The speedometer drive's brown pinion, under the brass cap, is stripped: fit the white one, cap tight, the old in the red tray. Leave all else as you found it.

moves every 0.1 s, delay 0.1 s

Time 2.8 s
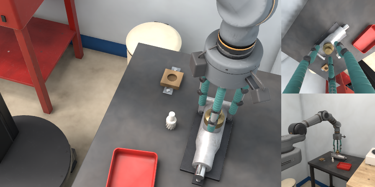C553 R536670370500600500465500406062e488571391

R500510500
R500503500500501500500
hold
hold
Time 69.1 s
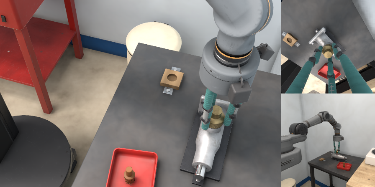C553 R536674369500600500591500459041e488572390

R500500501499554501500
R500500500499554500500
R500500500499555501500
R500500500499555501500e501510507
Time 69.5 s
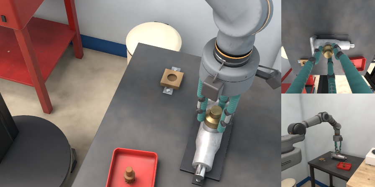C553 R536674369501600500533500406041e488574392

R500500501499554501500
R500500501499542500500
R500500501500521500500
hold
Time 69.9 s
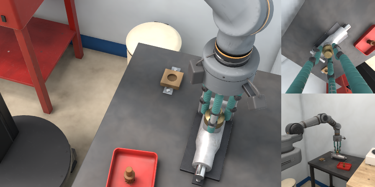C553 R536674369501600500461500408041e488576394

hold
R500500500500500501510
hold
hold
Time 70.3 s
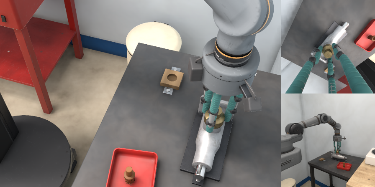C553 R536674369500600500456500410042e488577394

R500500500
R500500500500496500500
R500500500500477500500
R500500500500457500500
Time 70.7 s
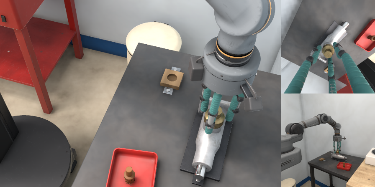C553 R536674370500600500458500409051e488577394

R500500500500448500500
R500500499500446500500
R500500500501445500500
R500500500501445500500
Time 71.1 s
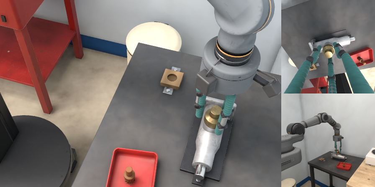C553 R536674370500600499527499404051e489575393

R500500500501446500500
R500500500501446500500
R500500500501446500500
R500500500500446500500
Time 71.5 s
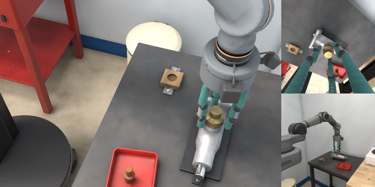C553 R536674370500600500588500453051e489573391

R500500500500446500500
R500499500501445500500
R500500499501445500500
R500500499501446500500
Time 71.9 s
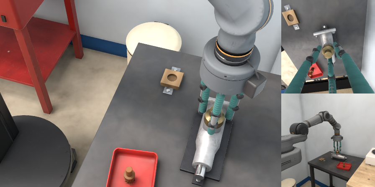C553 R536674370500600500595500531051e489572389

R500500500500446500500
R500500501500446500500
R499500501501446500500
R499500500501446501500
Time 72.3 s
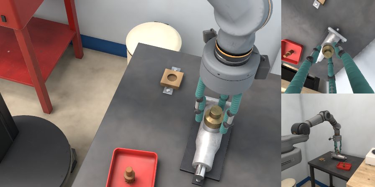C553 R536674370500600499543500590051e488571387

R500500499500446500500
R500500500500445500500
R500500500500445500500
R500500500501449500500
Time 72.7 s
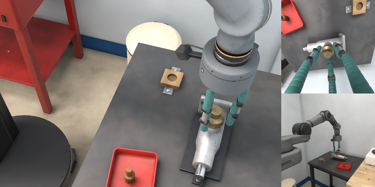C553 R536674369500600500465500594051e487571386

R500500500501468501500
hold
R501500501500499500500
R500500500
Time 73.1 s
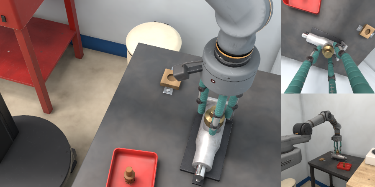C553 R536674370500600500425499566051e487572385

hold
hold
R500500500500500500460
R500500500500500500460
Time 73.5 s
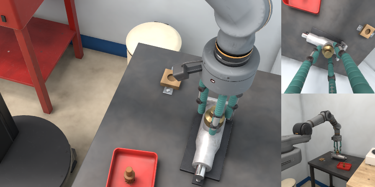C553 R536674370500600500425500566051e487571385

R500500500500500500460
R500500500500500500460
R500500500500500500460
R500500500500500500490
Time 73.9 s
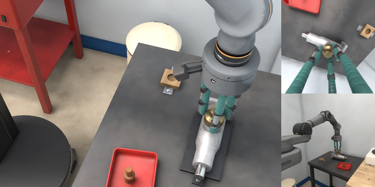C553 R536674369500600500425500566042e487571385

R500500500500504500490
R500500500500522500490
R500500500500541500500
R500500500499550500500
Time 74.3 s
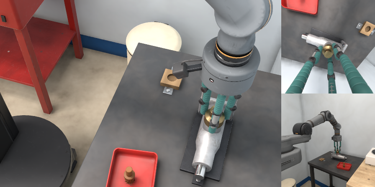C553 R536674369500600500434500576041e487571385

R500500500499552500500
R500500500499552500500
R500500500499552500500
R500500500499553500500
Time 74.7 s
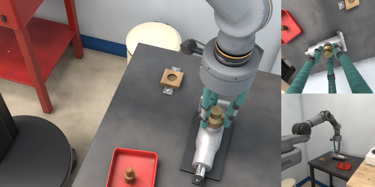C553 R536674369500600500504500600041e488571386

R500500500499553500500
R500500500499552500500
R500500500499552500500
R500500500499552500500
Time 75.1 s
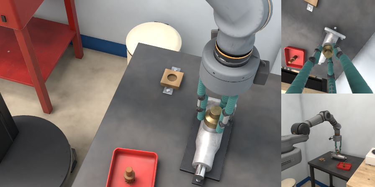C553 R536674369500600500573499568041e488571388

R500500500499552500500
R500500500499553501500
R500500500499553501500
R500500500499552500500
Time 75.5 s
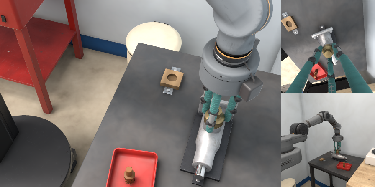C553 R536674369500600500600500497041e489572389

R500500500499552500500
R500501500499552500500
R500501500499551500500
R500500500499546500500
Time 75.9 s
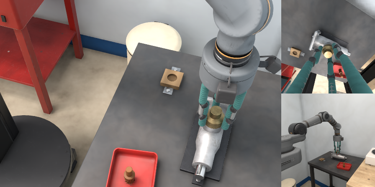C553 R536674369500600500570500428041e489573391

R500500500499538501500
R500500500499530501500
R500500500499524500500
R500500500499519500500
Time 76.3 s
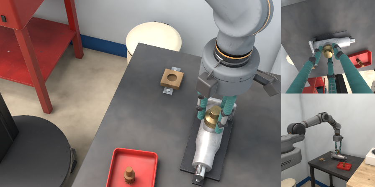C553 R536674369500600500519500402041e488574392

R500500500500516500500
R500500500500514500500
R500500500500514501500
R500500500500511500500
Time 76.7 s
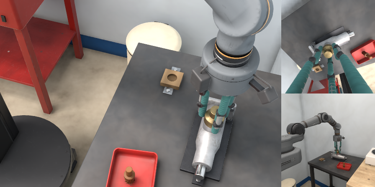C553 R536674369500600500494500400041e488575393

R500500500500507500500
R500500500500506500500
R500500500500506500500
R500500500500506500500
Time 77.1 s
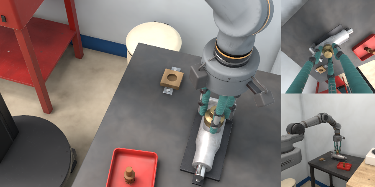C553 R536674369500600500483500402041e488575393

R500500500500506500500
R500500500500506500500
R500500500500506500500
R500500500500506500500
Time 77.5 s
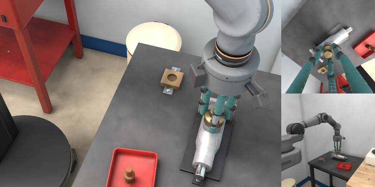C553 R536674369500600500476500403041e488575393

R500500500500506500500
R500500500500506500500
R500500500500506500500
R500500500500506500500
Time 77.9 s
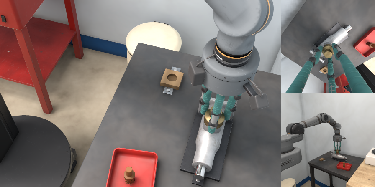C553 R536674369500600500470500405041e488575393

R500500500500499500500
hold
hold
hold
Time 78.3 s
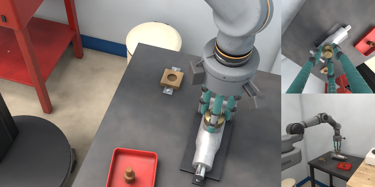C553 R536674369500600500468500405040e488575393

hold
R500500500500503500500
R500500500500506500500
hold
hold
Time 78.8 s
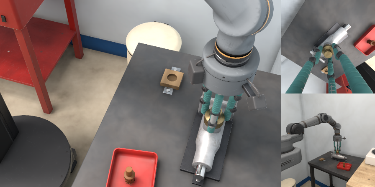C553 R536674369500600500465500406041e488576393

R500500500500503501521
hold
hold
hold
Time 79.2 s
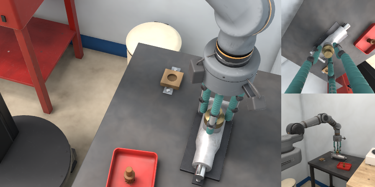C553 R536674369499600500463500407052e488576393

hold
hold
R500498500
R500485500
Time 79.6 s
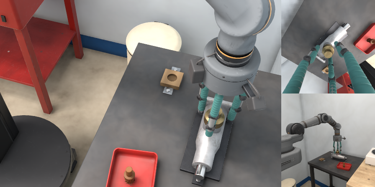C553 R536674369500600500463500407062e489576393

R500469500
R500455500
R500450501500500500500
R500454500
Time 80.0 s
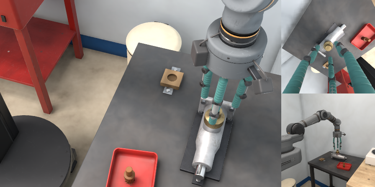C553 R536659370500600500463500407062e486569394

R500463500
R500479500
hold
hold
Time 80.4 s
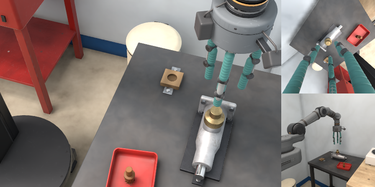C553 R536646370500600500463500407062e484562394

R500501500
hold
hold
hold
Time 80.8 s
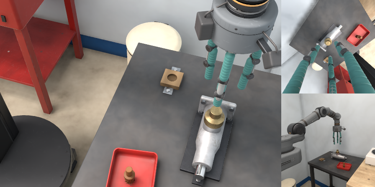C553 R536646370500600500463500407062e484563394

hold
hold
hold
hold
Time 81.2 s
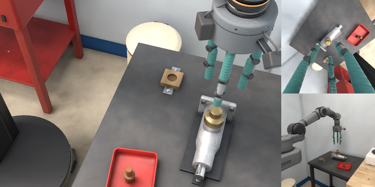C553 R536646370500600500463500407062e484563394

done
